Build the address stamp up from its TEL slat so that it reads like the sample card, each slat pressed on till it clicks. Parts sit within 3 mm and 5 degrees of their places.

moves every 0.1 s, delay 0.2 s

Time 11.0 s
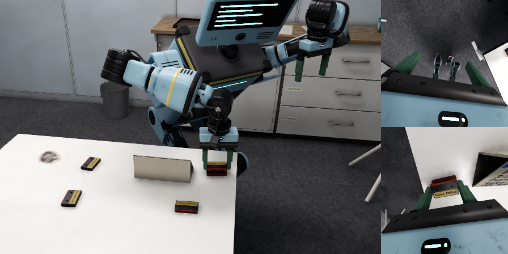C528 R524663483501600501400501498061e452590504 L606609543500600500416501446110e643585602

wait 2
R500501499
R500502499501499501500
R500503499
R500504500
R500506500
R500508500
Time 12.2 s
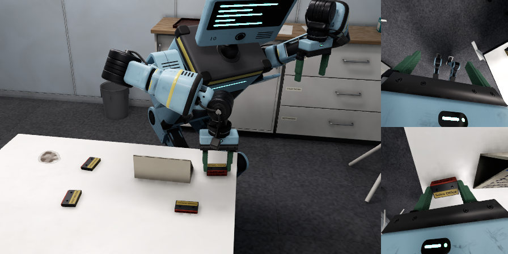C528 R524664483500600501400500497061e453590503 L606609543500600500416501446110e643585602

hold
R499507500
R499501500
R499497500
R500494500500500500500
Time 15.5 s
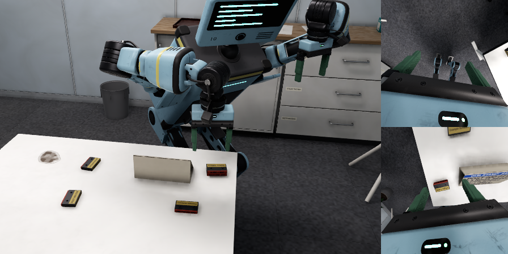C528 R513640462501600501400501503082e450587506 L606609543500600500416501446110e643585602

R478528456499503501500
R483531465499502500500
R489531477499502500500
R495527488
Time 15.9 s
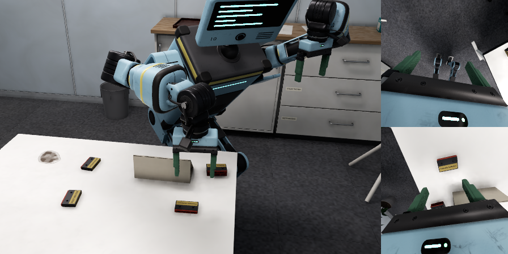C528 R502651444500600501400500508082e453594502 L606609543500600500416501446110e643585602

R498520495
R500513498
R500507500
R500503500
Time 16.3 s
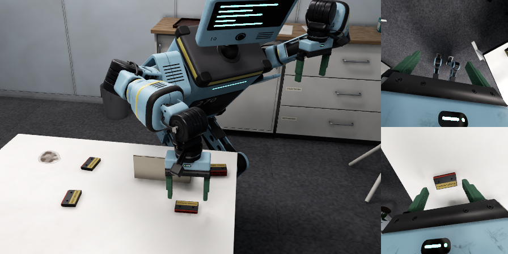C528 R501659440500600501400500509082e454598500 L606609543500600500416501446110e643585602

hold
hold
hold
R500502500
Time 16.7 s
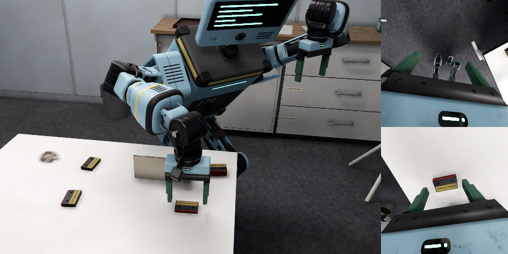C528 R501661440500600501400500509082e454598500 L606609543500600500416501446110e643585602

R499505500500501500500
R499509499
R499511499
R499511499
R499510500
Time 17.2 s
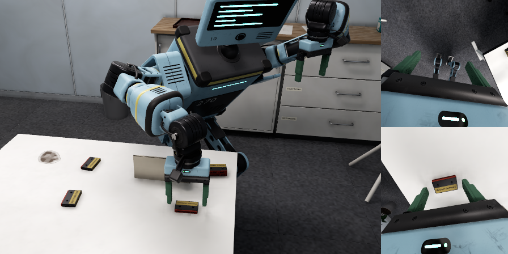C528 R500664440500600501400500510082e453599499 L606609543500600500416501446110e643585602

R500506500
R500503500
hold
hold
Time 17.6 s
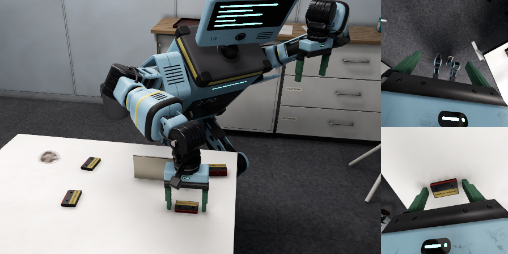C528 R500667440500600501400500510082e453600499 L606609543500600500416501446110e643585602

R500500500500501499464
hold
R500500500500500500500
hold
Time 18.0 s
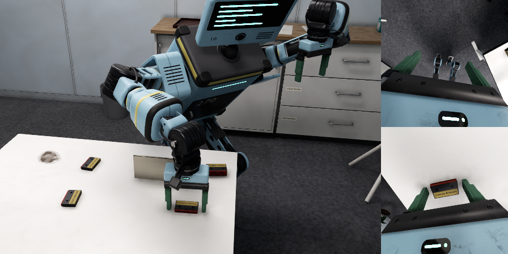C528 R500667440501600501401501511064e453600499 L606609543500600500416501446110e643585602

hold
hold
R500496500
R500490500
R501479501
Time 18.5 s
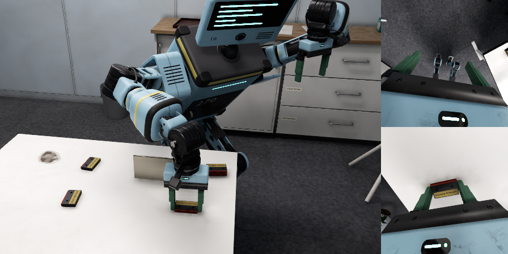C528 R500667440500600501401500510061e453600499 L606609543500600500416501446110e643585602

R502470504
R505465512500499500500
R508462521500498500500
R513463532500498500500
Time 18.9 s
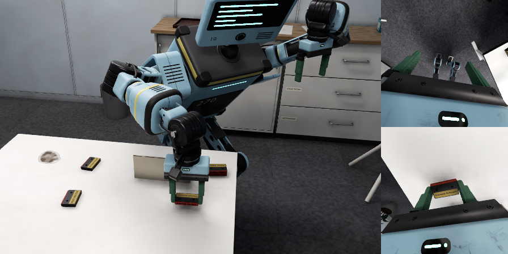C528 R501655442501600500400501510061e452596501 L606609543500600500416501446110e643585602

R517466542500498501500
R520474549500497501500
R521484552501496500500
R521492552501496500500
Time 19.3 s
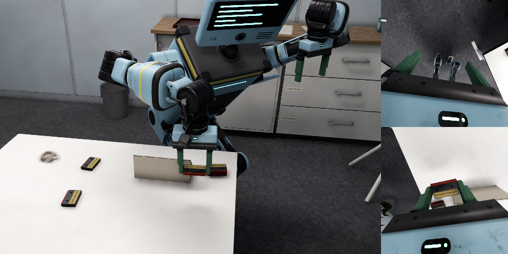C528 R509641459500600499400500506061e449588506 L606609543500600500416501446110e643585602

R522497552501497500500
R521500549501497500500
R518502543501497500500
R513508533
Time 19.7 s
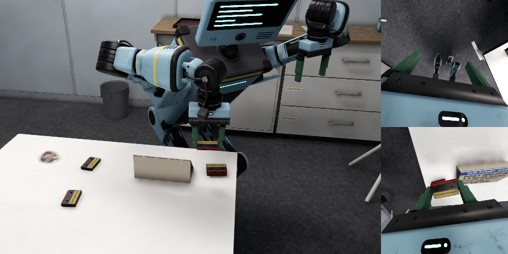C528 R519638481500600499400500501061e448583510 L606609543500600500416501446110e643585602

R509513521
R505520511501499499500
R502524504
R501526501500500500500
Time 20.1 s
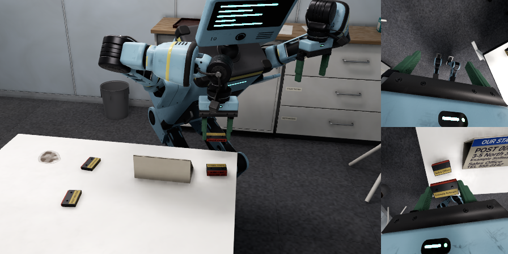C528 R523642491500600500400500499061e449582509 L606609543500600500416501446110e643585602

R500524500
R500518500
R500512500
R500506500
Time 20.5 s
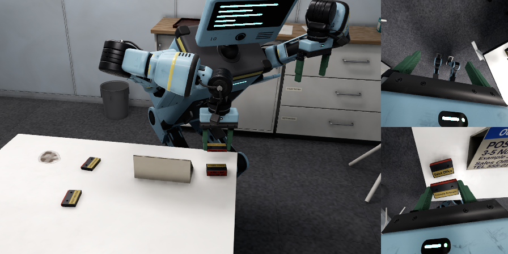C528 R524654491500600500400500499061e450585507 L606609543500600500416501446110e643585602

hold
R500501499
hold
R500500500
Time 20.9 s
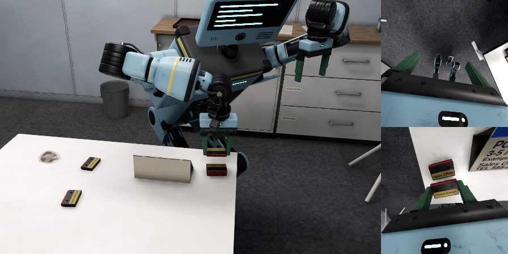C528 R524655491500600500400500499061e450586507 L606609543500600500416501446110e643585602

hold
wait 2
R500500496
R500501491
R501503487501499499500
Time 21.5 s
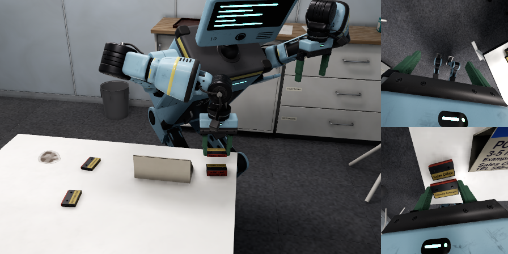C528 R524655491500600500400500499061e450586507 L606609543500600500416501446110e643585602

R501504484
R500506485
R500507489
R500507494
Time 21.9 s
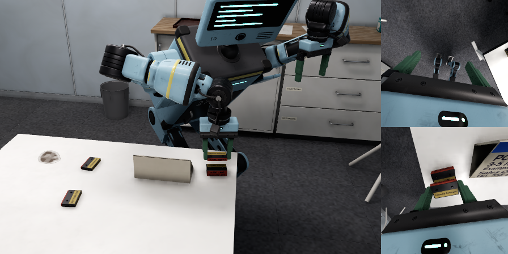C528 R524657485501600501400501498061e451588505 L606609543500600500416501446110e643585602

R501506498
R500505500
R500503501
hold
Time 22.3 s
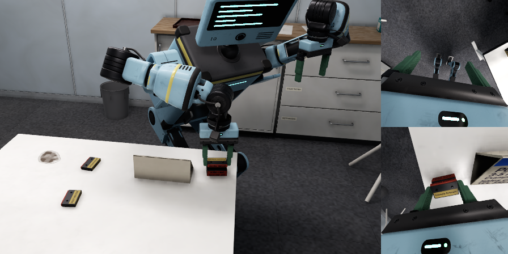C528 R524660483501600501400501498061e452589505 L606609543500600500416501446110e643585602

hold
hold
R500500499
R500501498
R500503499
